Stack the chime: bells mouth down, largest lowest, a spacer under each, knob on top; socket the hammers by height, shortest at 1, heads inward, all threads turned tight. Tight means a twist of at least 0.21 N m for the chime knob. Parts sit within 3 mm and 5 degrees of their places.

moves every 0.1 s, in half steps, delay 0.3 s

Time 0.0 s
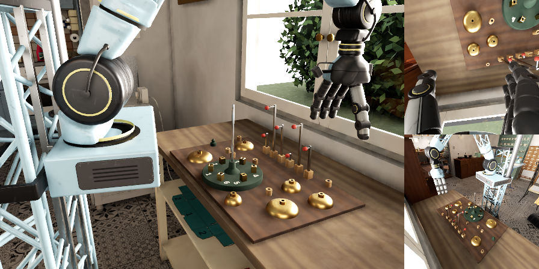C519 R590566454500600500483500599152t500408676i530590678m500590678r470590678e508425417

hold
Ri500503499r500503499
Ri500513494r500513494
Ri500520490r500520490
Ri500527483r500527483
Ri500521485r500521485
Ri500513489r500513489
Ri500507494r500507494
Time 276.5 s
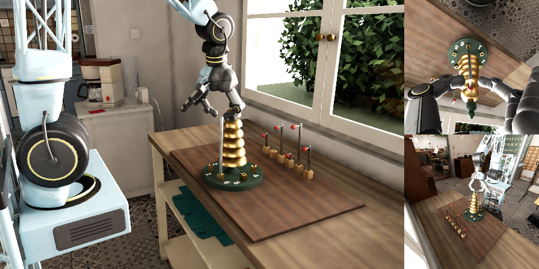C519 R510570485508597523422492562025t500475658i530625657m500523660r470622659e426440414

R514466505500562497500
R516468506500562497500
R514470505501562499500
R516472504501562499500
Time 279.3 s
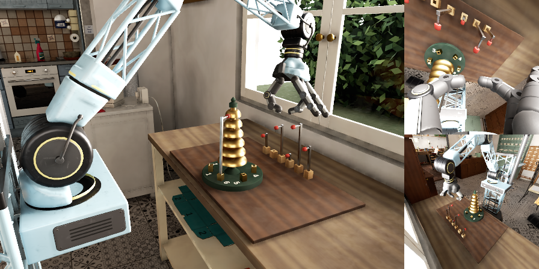C519 R565574499482596478561493421025t500475658i530624657m500523660r470622659e490472448

R510506504501514499500
R504504501
R503500500500502500500
hold
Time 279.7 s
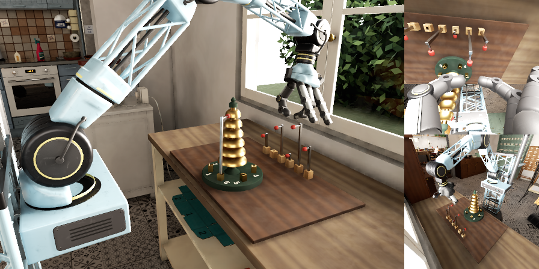C519 R570577501477596482541493409025t500475658i530624657m500523660r470622659e495477450

hold
hold
R507504504
R519512509
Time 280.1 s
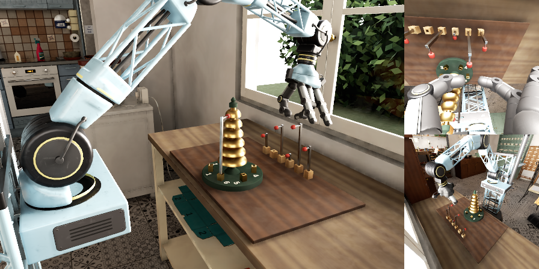C519 R571577501477596483540493409025t500475658i530624657m500523660r470622659e495477450

R530524514
R536532517
R535538516
R526540513
R514532508
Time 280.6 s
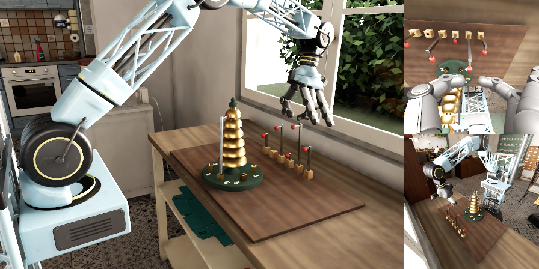C519 R575580503477596482540493409025t500475658i530624657m500523660r470622659e500483453

R507522504
R504510501
hold
R500502500
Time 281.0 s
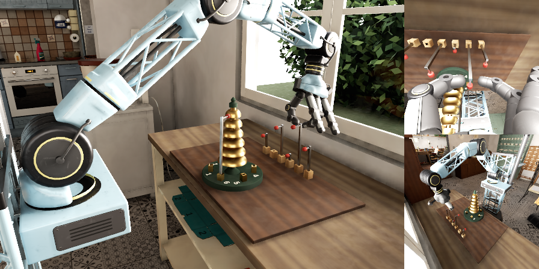C519 R579587505477596482540493409025t500475658i530624657m500523660r470622659e503488456

hold
hold
hold
R500500500t500502500m500498500r500502498
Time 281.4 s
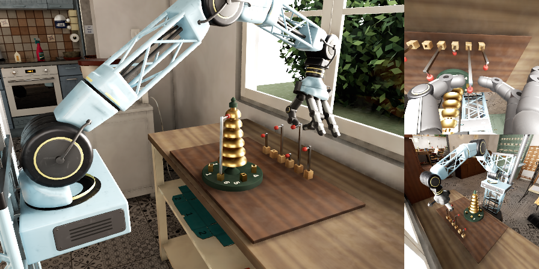C519 R580588505477596483540493409025t500475658i530624657m500523660r470622659e504489456

R500502500t500505500m500495500
Rm500495500
Rt500504500m500495500
Rt500503500m500495500
Rt500503500m500495500
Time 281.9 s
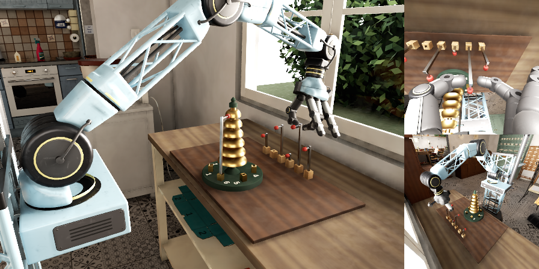C519 R580589505477596483540493409017t500478658i530624657m500519660r470622660e504489456

Rt500503500m500495500
Rt500504500m500495500
Rt500504500m500495500
Rt500505500m500495500
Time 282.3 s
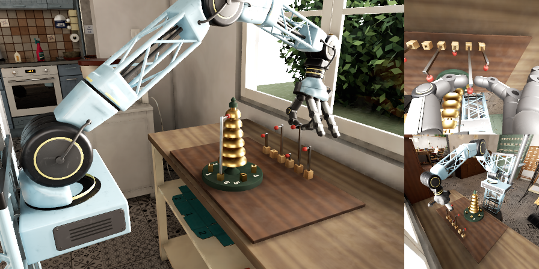C519 R580589505477596483540493409008t500482658i530624657m500513660r470621660e504489456

Rt500501499m500497498
R500498500t500504496i500497503m500492494r500499500
R500496500t500507495i500493506m500487491r500496504
R499484499t500507495i500491508m500487492r500493505
R499468499t500508496i500492506m500486493r500493505
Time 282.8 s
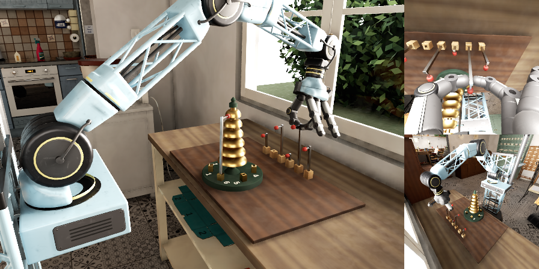C519 R580589505477596483540493409003t500484659i530624657m500511661r470621660e504489456

R497452497501502499500i500491506r500492506
R496442496501506499500i500494504r500492505
R485440489500518500500m500487492
R472448480500534500500
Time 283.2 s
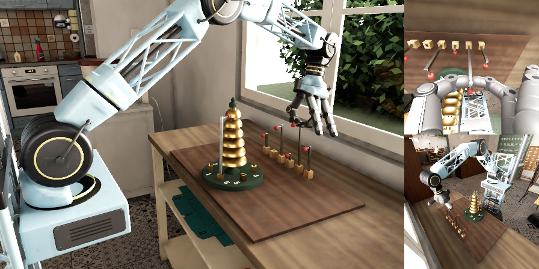C519 R580585505477596483540493409001t500485657i530613667m500509660r470613667e502487455

R455464469500550500500i500503498r500495503e463444460
R439474457500562500500r500493504
R424486449500568500500
R416492447500572500500
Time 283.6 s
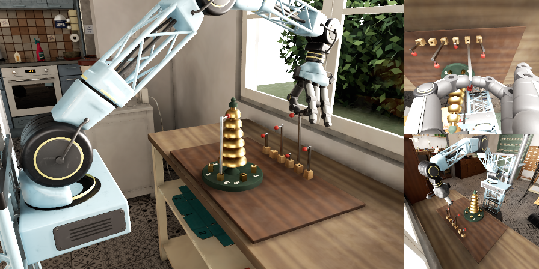C519 R576574503476596487525493403001t500485657i530604673m500509660r470605671e497478450

R410496447501574501500
R410496444501574501500
R407500444501574501500
R404502447501574501500
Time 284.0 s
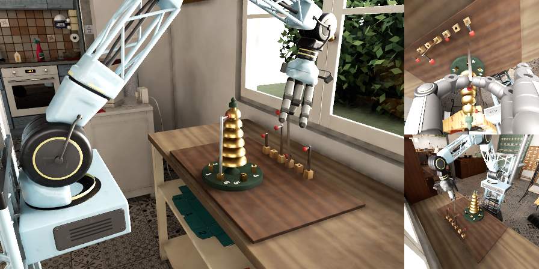C519 R560572493473596499477493403001t500485657i530604673m500509660r470599675e482463441

R406508451502572504500
R410512455503568506500
R424512465506556505500
R447508475504540504500
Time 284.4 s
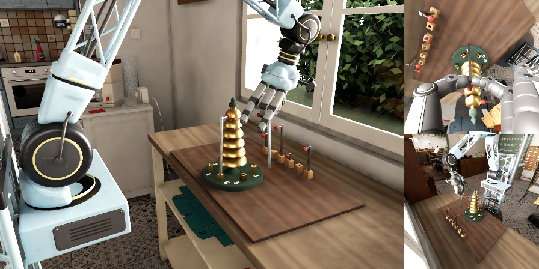C519 R541572483476596515431494428001t500485657i530604673m500509660r470599675e463450431

R470506486503522503500
R486504492500510503500
R493502496499504501500
R499498499500502500500
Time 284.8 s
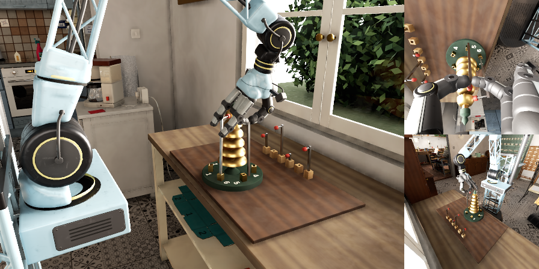C519 R528574477481595526410493457001t500485657i530604673m500509660r470599675e451445424

hold
hold
hold
hold
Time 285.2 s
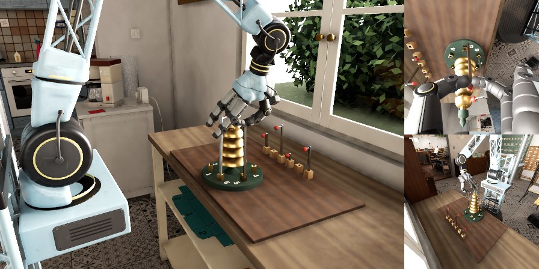C519 R526575476481595527409493460001t500485657i530604673m500509660r470599675e450445424

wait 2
R500500506
R499500513501500501500
R502502524
R504504531503500503500
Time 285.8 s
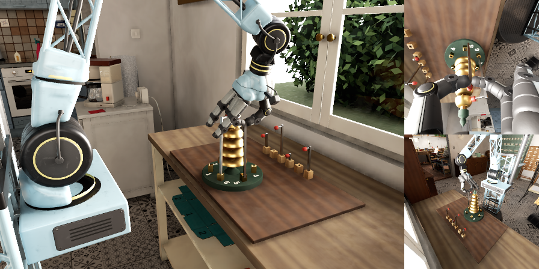C519 R526575476481595527409493460001t500485657i530604673m500509660r470599675e450445424

R504508531
R501512525503500503500
R501514517
R500518508
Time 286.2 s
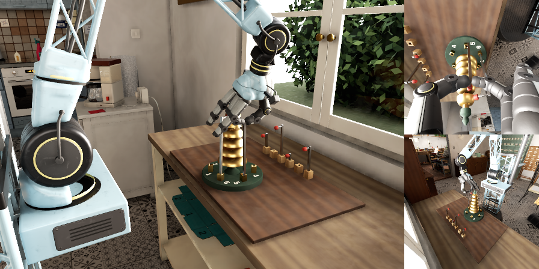C519 R527575480480594528409493459001t500485657i530604673m500509660r470599675e452445425

R502520504
R499520501
hold
R497510500
